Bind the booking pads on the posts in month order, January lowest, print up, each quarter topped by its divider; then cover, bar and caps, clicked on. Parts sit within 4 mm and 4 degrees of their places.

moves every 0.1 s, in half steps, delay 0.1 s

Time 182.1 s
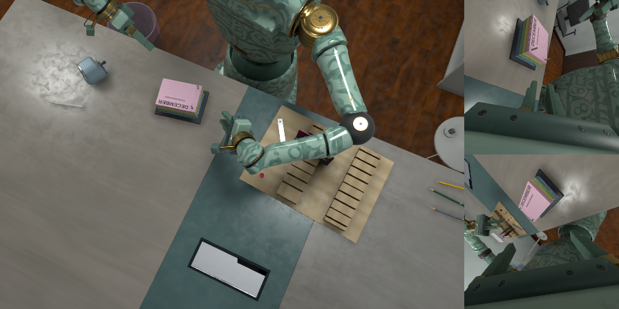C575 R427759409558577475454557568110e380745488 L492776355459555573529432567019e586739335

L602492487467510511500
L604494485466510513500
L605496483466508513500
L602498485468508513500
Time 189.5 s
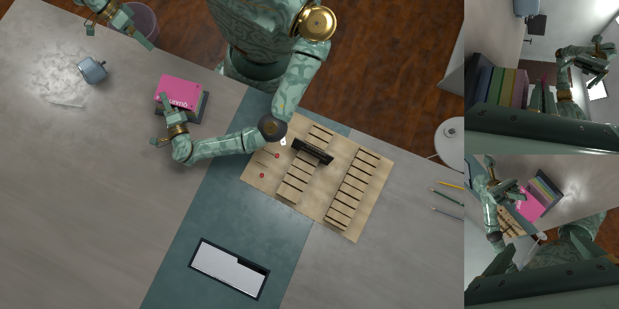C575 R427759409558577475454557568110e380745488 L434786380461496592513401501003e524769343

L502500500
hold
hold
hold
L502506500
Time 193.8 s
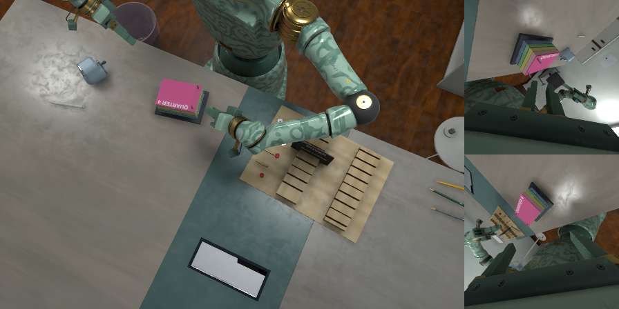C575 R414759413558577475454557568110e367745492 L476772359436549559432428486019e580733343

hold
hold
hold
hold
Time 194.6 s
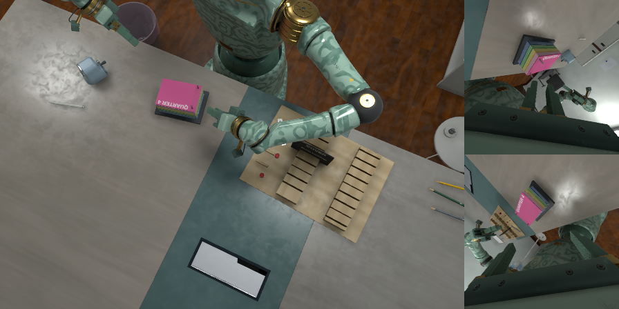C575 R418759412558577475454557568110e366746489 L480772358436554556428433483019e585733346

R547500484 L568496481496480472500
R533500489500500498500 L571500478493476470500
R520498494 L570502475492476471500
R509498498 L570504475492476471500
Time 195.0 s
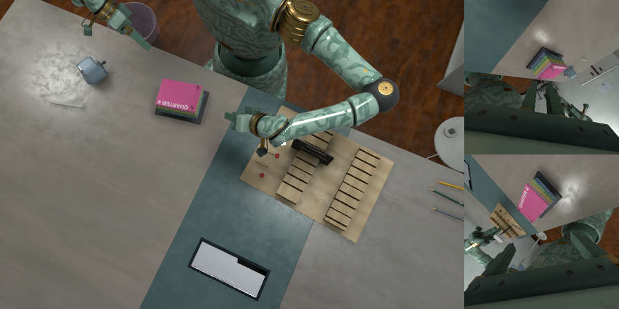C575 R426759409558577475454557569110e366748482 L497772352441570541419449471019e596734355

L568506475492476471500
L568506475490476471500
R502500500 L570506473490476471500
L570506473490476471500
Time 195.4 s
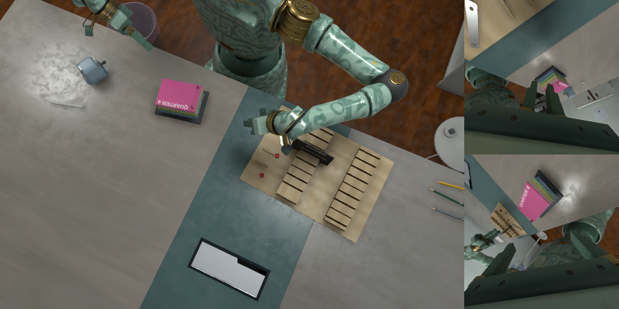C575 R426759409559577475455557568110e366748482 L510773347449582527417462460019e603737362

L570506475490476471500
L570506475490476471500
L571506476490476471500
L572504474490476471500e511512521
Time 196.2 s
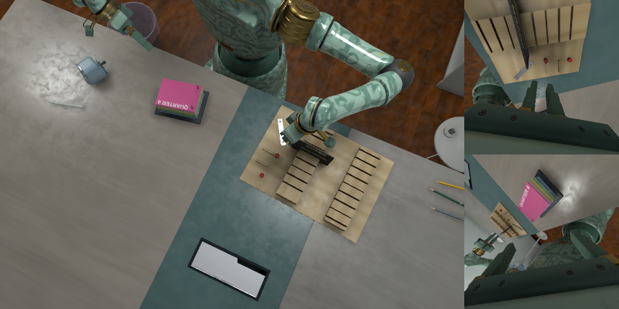C575 R426759409559577475454557568110e366748482 L540776336482598501426487434019e609742372

L573504476490476471500
L573504478490476471500
L571508478490476471500
L565514478490478473500
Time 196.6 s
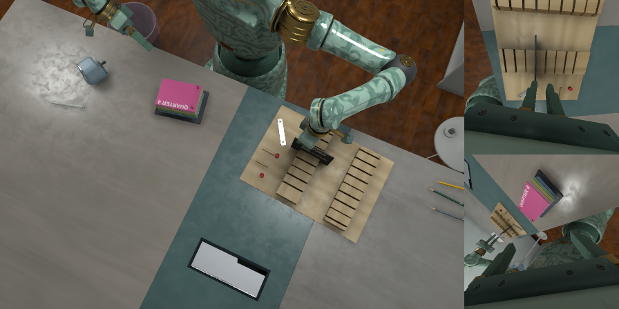C575 R426759409559577475454557568110e366748482 L555777331502600493438496422019e611741375

L560518481491480475500
L550522487492482480500
L537526490493488484500
L522524493496492489500
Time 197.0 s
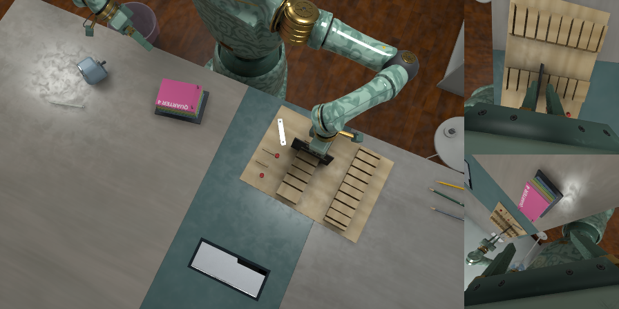C575 R426759409559577475454557568110e366748482 L566782328518598488448499414019e613740377

L511516496499496494500
L504508499
L502504500
hold
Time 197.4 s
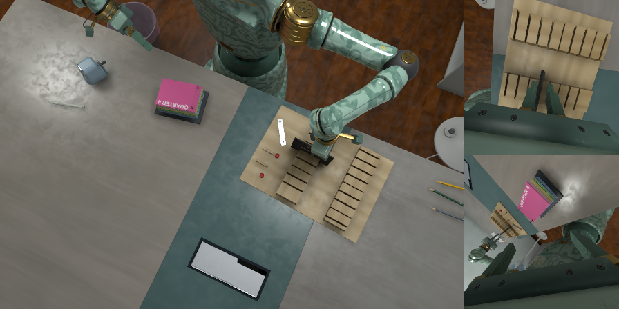C575 R426759409558577475454557568110e366748482 L567784327521597488450501413019e612740377

hold
hold
L498520501498500501500
L498538501
L500540502
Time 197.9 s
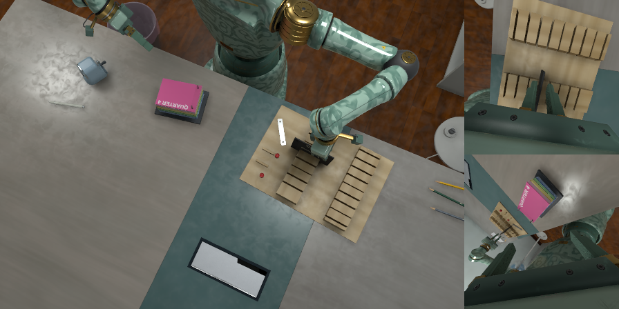C575 R426759409559577475454557568110e366748482 L567789327521597487450499413019e613740378

L500534502
L500522502
L500510500
hold
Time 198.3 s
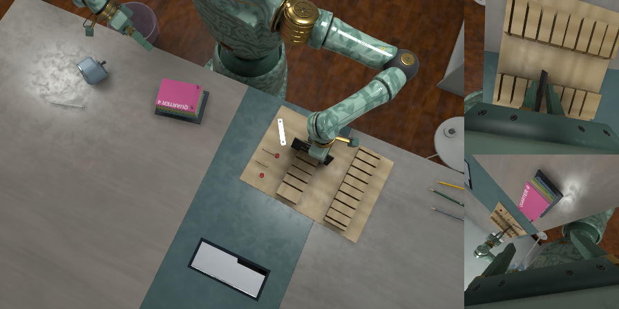C575 R426759409558577475454557568110e366748482 L567794327521597488450499413019e613741378

hold
L500500500500500500481
hold
hold
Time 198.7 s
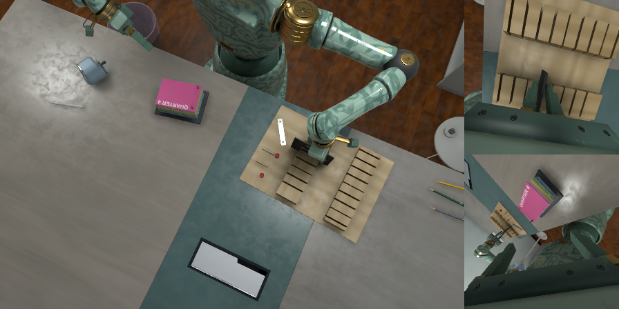C575 R426759409559577475454557568110e366748482 L567794327521597488450500413003e613741378

hold
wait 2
L500466502
L500430500
L500404500
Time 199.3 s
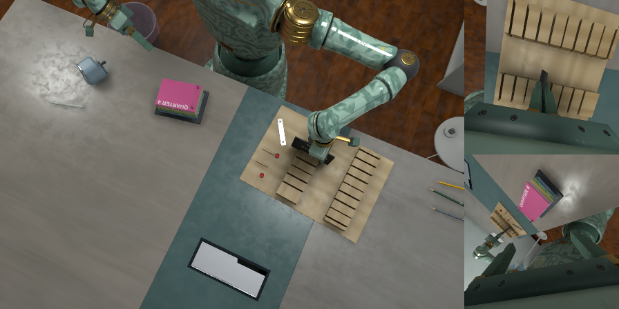C575 R426759409559577475454557568110e366748482 L567787327520597487450499413003e613740378

L498394500
L487396503503506505500e490464483
L474408506507514512500e490460483
L458442511512524517500e492478484
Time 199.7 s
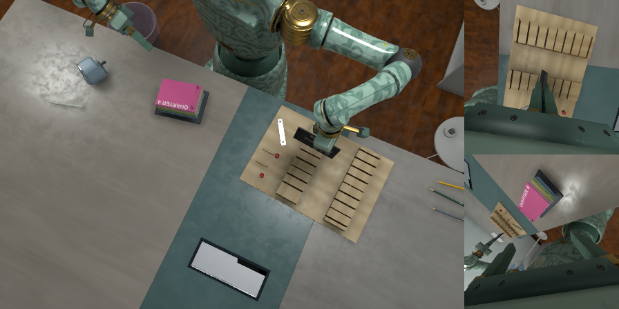C575 R426759409559577475454557568110e366748482 L564766328516598489446499416003e611733375

L446476512513532522500
L440500513515534524500
L439510514514534526500
L443514515514534526500
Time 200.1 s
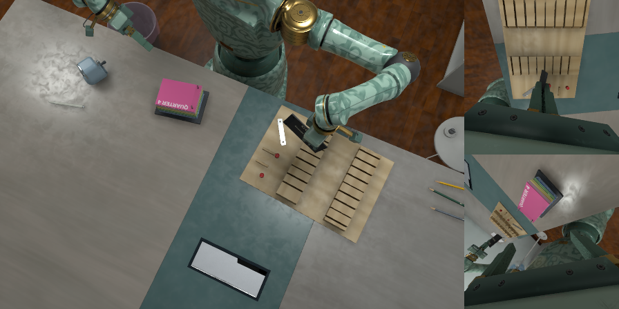C575 R426759409559577475454557569110e366748482 L552764330498600497427497431003e609733371

L443516517514534526500
L443516517514534526500
L443516517514534526500
L443514517512532526500
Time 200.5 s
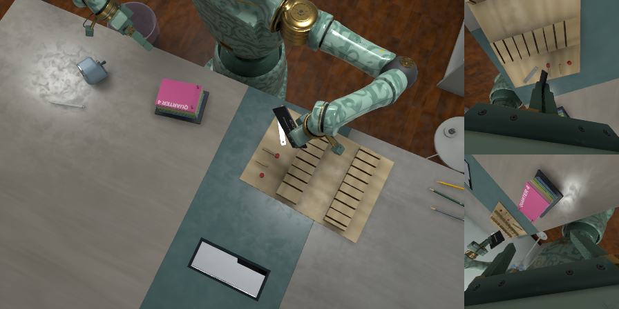C575 R426759409558577475454557568110e366748482 L539767334481597511413488451003e607734368

L443514517514532526500
L440514519514534526500
L440512521514534526500
L439510525512532527500
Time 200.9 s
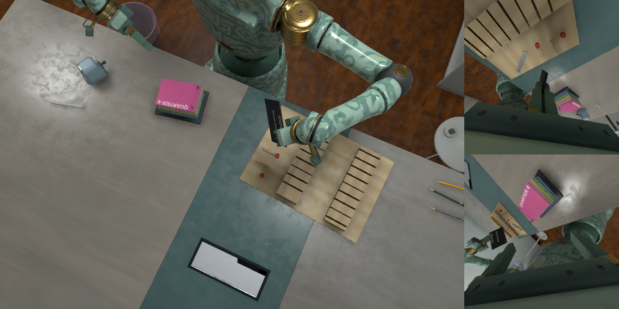C575 R426759409558577475454557568110e366748482 L527770338468590528407476472003e603735362

L436510526512530527500
L436508526514530528500
L436508526514532528500
L434506528514530530500
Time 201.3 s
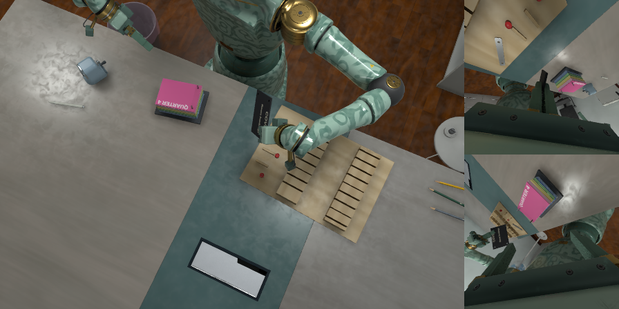C575 R426759409558577475454557568110e366748482 L513773343459579545409458491003e597737355

L433506530514530530500
L433504532514528530500e459508466
L431502533514528530500e453510464
L430500535511528531500
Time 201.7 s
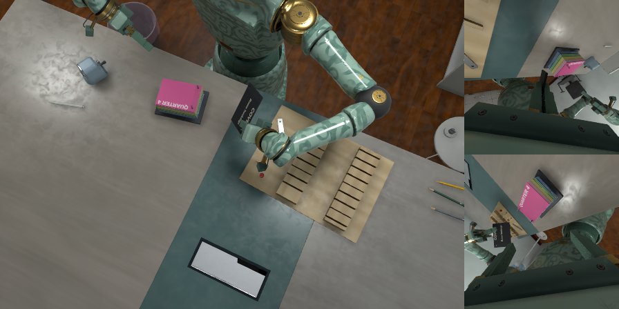C575 R426759409558577475454557568110e366748482 L498773350455564562420440505003e587740348

L430502537513528532500
L428500535513526532500
L428500535513526532500
L428498536513528532500
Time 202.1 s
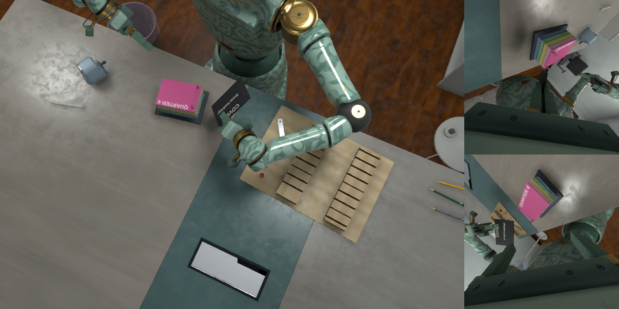C575 R426759409558577475454557568110e366748482 L482774357457547577439422513003e574746340

L430498537513528532500
L429500539515526532500
L430500537514526530500
L430498535514526530500
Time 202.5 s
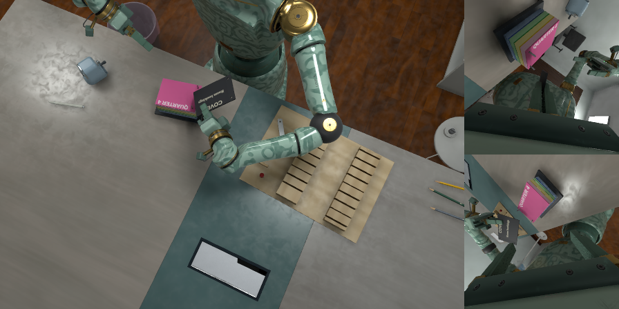C575 R426759409558577475454557569110e366748482 L467774365466529589462409515003e555754336

L432500535513526532500
L432500535513526532500
L435502534514526530500
L439502531512524527500
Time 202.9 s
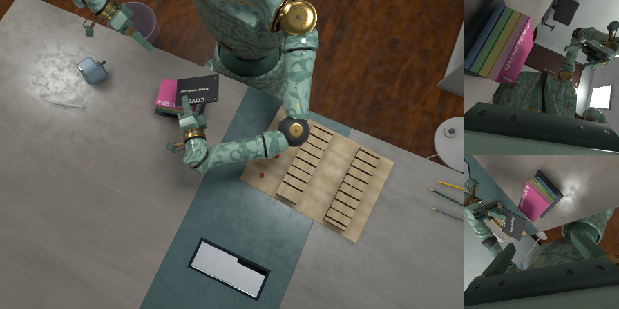C575 R426759409558577475454557569110e366748482 L452774372480513597487401510003e533762338

L442504529510522527500
L448508527509522525500
L455514524509518523500
L465520518507514516500
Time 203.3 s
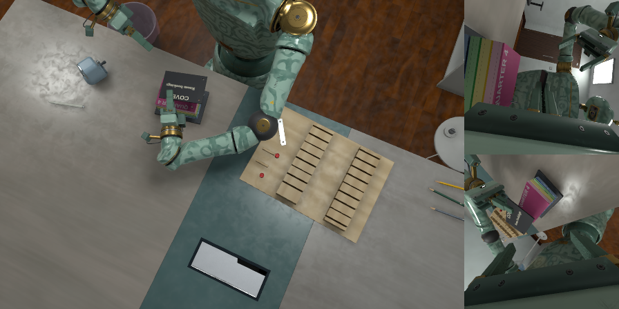C575 R426759409558577475454557569110e366748482 L440777378496502600508400502003e512764344

L474524514505510514500
L486522509502506509500
L493516504501504504500
L498510501
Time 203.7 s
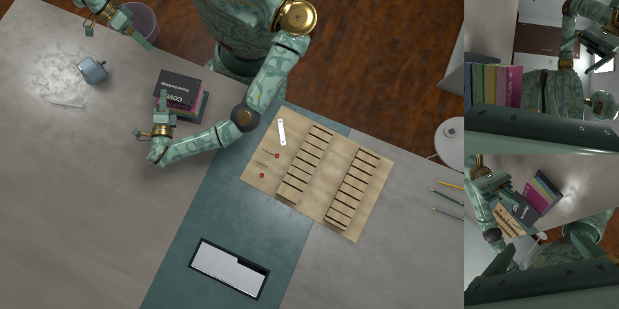C575 R426759409558577475454557568110e366748482 L437781380500499600513401499003e502764350

hold
L501502502
hold
hold
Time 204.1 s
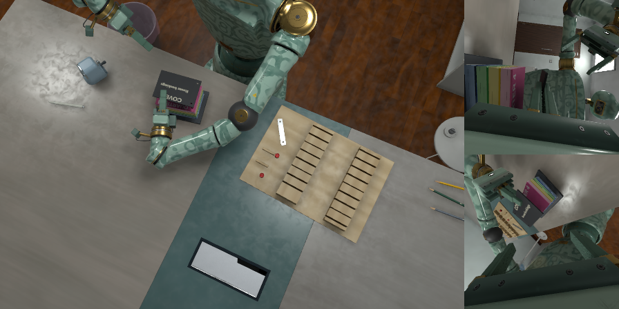C575 R426759409559577475454557568110e366748482 L436781380501500600513401500003e502765350

hold
L500502498498500501500
L499508498
L500514498
L500516500
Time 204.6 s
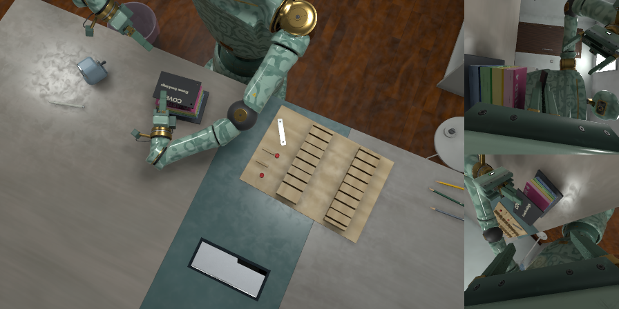C575 R426759409559577475454557568110e366748482 L436784379501501600514401501003e501765351

L502518500
L501518502
L500512502
L500504500
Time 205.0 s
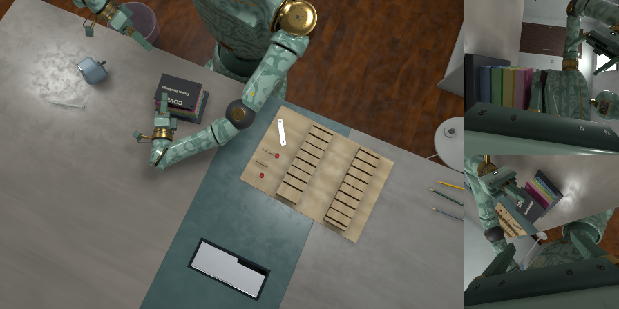C575 R426759409559577475454557568110e366748482 L436787379500500600514401500003e499766353

L502500500
L502500500
hold
hold
L500498500498500500510
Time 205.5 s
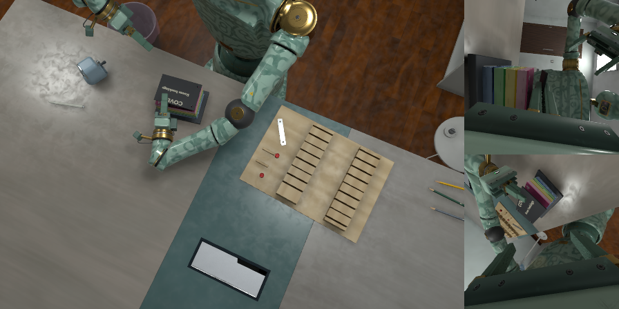C575 R426759409559577475454557568110e366748482 L436787379501501600514401501003e499766353

L500498500498500501509
hold
hold
hold
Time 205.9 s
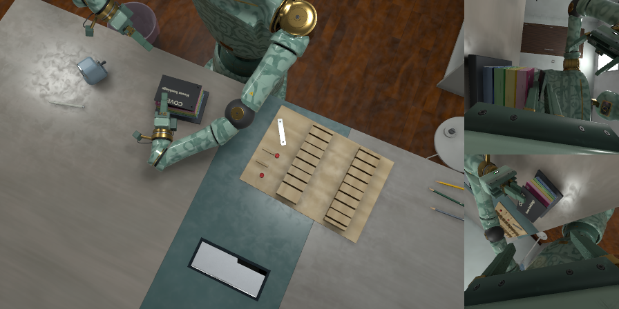C575 R426759409559577475454557568110e366748482 L436787379501502600514401502012e499765352

hold
L500500492500490498500
L496502481502478499500
L492502471502470500500
L491502467500466500500
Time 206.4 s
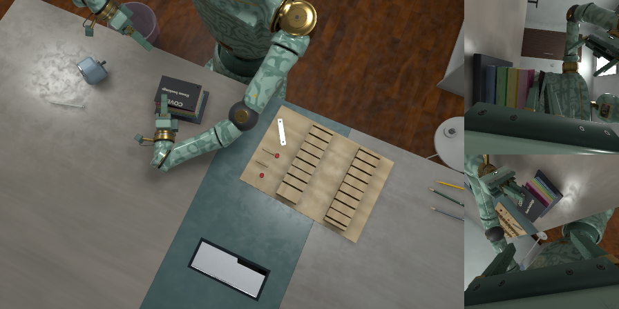C575 R426759409559577475454557568110e366748482 L435788376490501600514401502012e506768349

L490502463500462500500
L491502461500462500500
L493502461500462500500
L498502463500462498522e569514485
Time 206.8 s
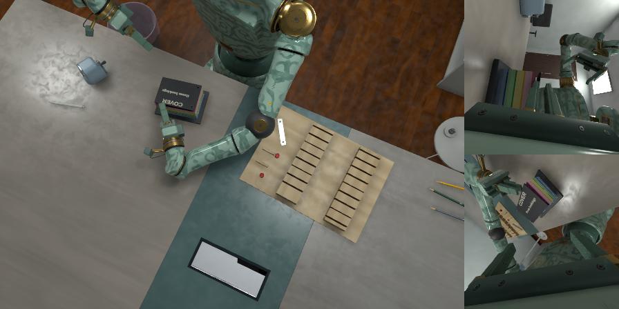C575 R426759409559577475454557568110e366748482 L433788368464501593512401506012e520773346

L518496465498466489500e586506483
L539492472498470483500e599498482
L557490476497474477500
L569488479496476472500
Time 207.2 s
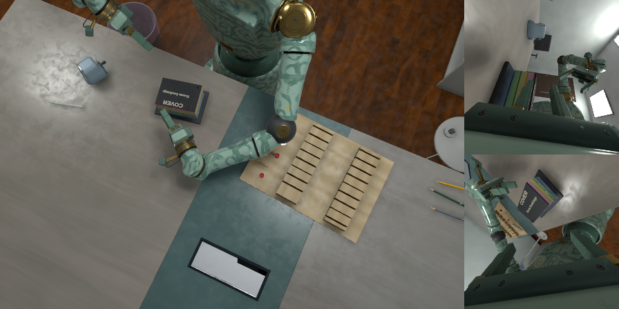C575 R426759409559577475455557568110e366748482 L439787361442507582501400509034e540772342

L574486481497478470500
L578486483497480470500
L578486483495482468500
L578486481495482468500
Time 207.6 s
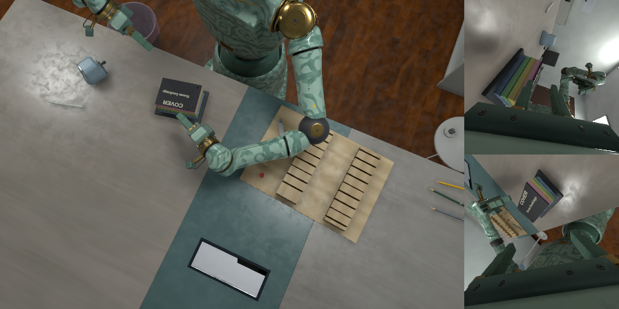C575 R426759409559577475455557568110e366748482 L455785357433523570477403510034e563763341

L576488481497482470500
L576490483495482470500
L574492482493484470500
L570494483493484470500
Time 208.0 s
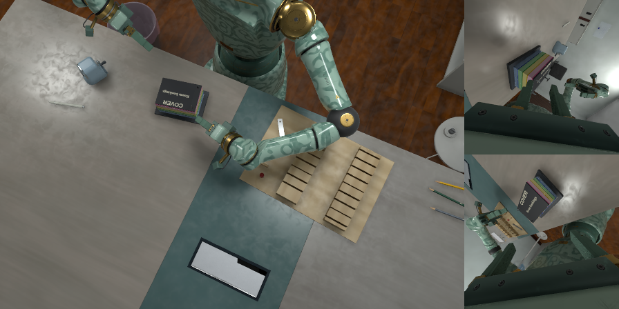C575 R426759409559577475455557568110e366748482 L471783353431542559454411509034e579752344

L559496487496486474500
L545498490496490481500
L524500493496496489500
hold
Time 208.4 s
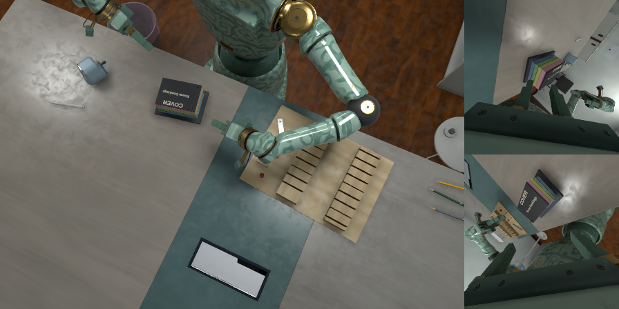C575 R426759409559577475454557568110e366748482 L483782350434555551439421507034e587746348

hold
hold
L500498502500500500500 B499500500
B491497500
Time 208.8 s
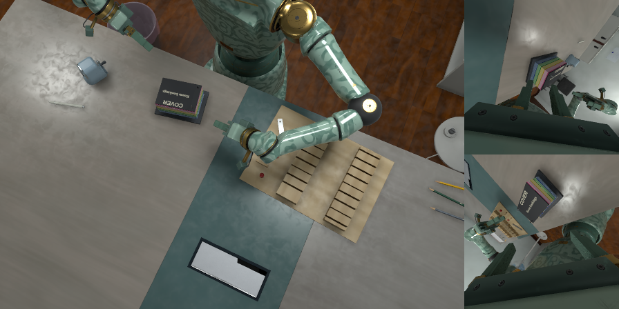C575 R426759409559577475454557568110e366748482 L483782350434556551439421507034e587746348

B477493500
B466490500
B464490499
B474492499
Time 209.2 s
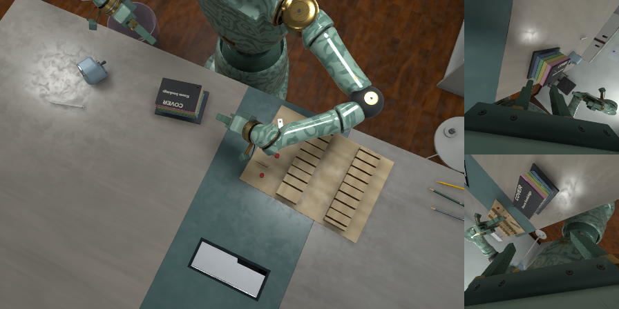C575 R430759419559577475454557568110e371748494 L486782361434556551439421507034e591746360

hold
hold
hold
hold
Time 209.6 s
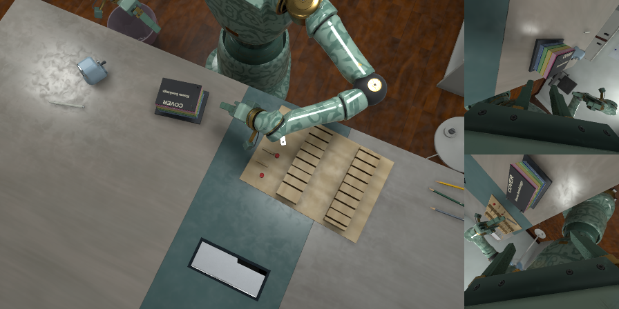C575 R431759423559577475455557569110e371748497 L487783365435556551438422507034e591746362

hold
hold
hold
hold
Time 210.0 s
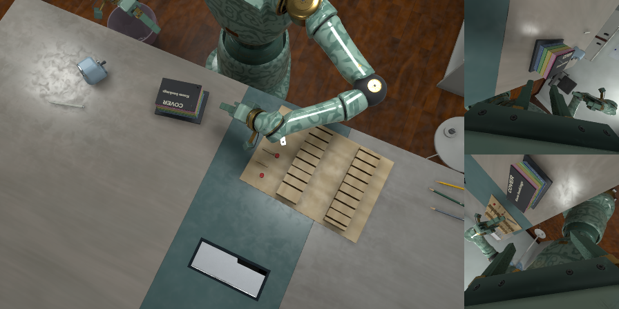C575 R431759424558577475455557569110e371748497 L487782365434556551439421507034e591746362

R493498476 L519500496498496491500
R483498451 L537502490494490482500
R479498440 L550504487491486475500
R482498444 L557504487490486473500
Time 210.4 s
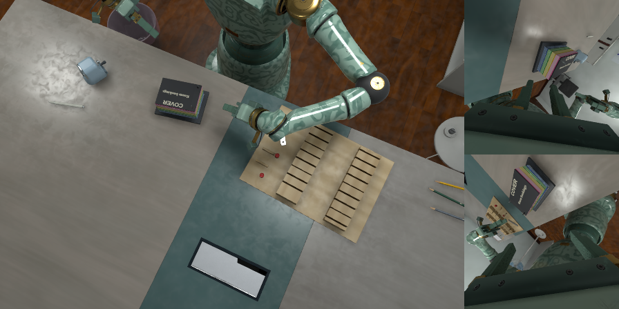C575 R428759415559577475454557569110e372748490 L494783363438565544430429506034e596743365

R487498460 L560506487488486471500
R493498478 L559508485486486470500
R496498491 L557510487486488470500
L554512488487488468500
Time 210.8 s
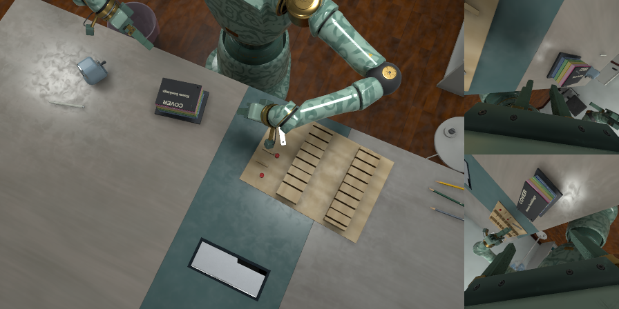C575 R426759409559577475454557569110e372747485 L505784360448579533417444504034e601739370

L552514488487488468500
L555514486485488470500
L552514488485488470500
L552516490485488470500
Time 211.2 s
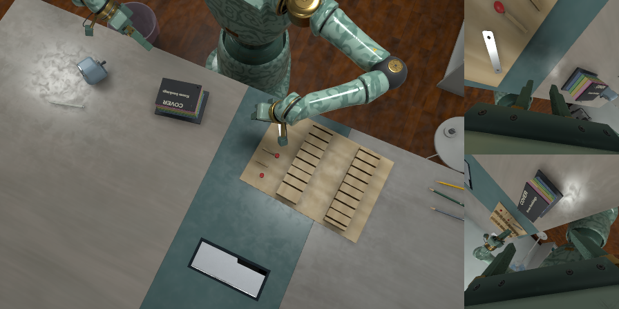C575 R426759409558577475454557569110e372747485 L517788357465592519406465500034e604738372

L552520490486490470500
L554526490486490470500
L549532493486490470500
L544536496488490474500
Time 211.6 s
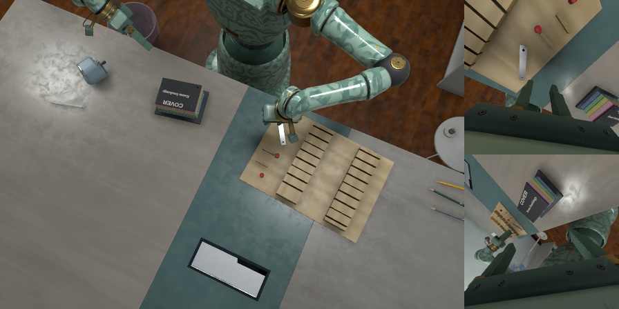C575 R426759409558577475454557569110e372747485 L528793355485599507401486495034e605738373

L533536498490494479500
L525534500493496486500
L515526499496498493500
L508518500499498496500
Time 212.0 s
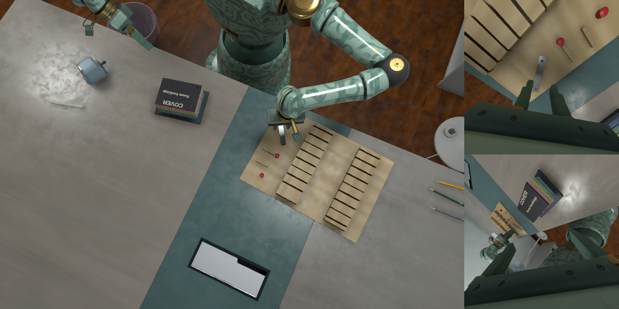C575 R426759409558577475454557569110e372747485 L535801354498600500400498490034e605739373

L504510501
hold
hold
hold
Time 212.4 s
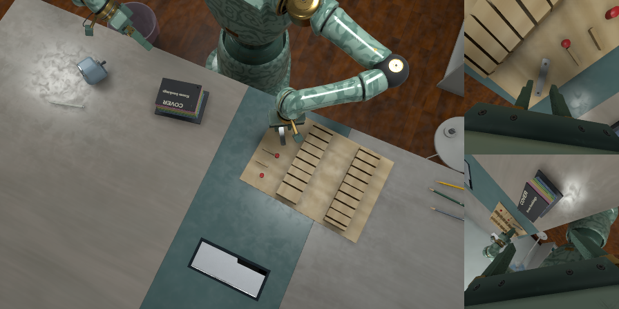C575 R426759409558577475454557569110e372747485 L535802354500600500401500490034e605739373

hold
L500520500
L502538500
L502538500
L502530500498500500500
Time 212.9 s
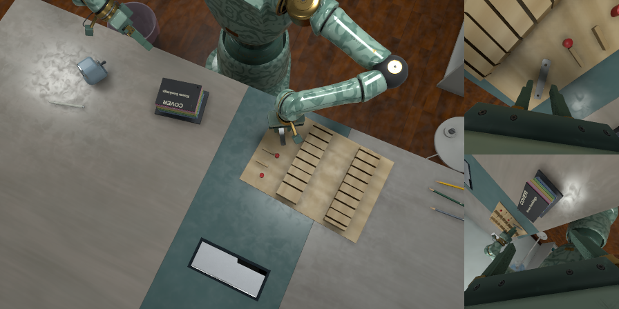C575 R426759409558577475454557569110e372747485 L535809354500600501401500490034e604740373

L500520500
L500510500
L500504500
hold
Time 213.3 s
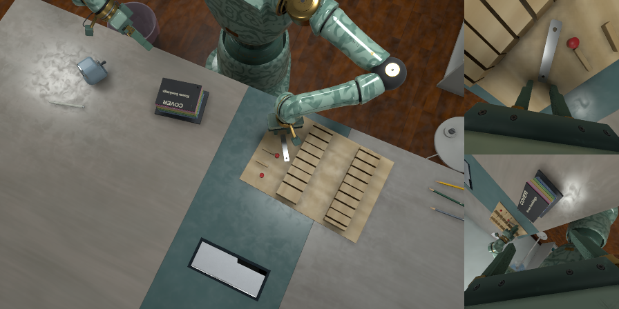C575 R426759409558577475454557569110e372747485 L535812354500600500401500490034e604741372

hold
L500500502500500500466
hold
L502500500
